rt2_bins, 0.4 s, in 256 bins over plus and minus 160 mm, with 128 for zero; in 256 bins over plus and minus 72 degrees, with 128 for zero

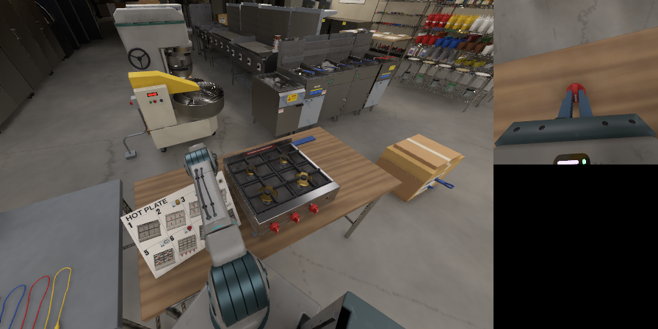R 697 -437 36, 36 -24 -90, -57 -82 -1, 11. Base. Head -53 43. Camera -27 83 860, 44 -59 -68, -80 -60 0

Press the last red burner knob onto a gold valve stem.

0 127 128 206 130 125 122 255 128 128 128 128 128
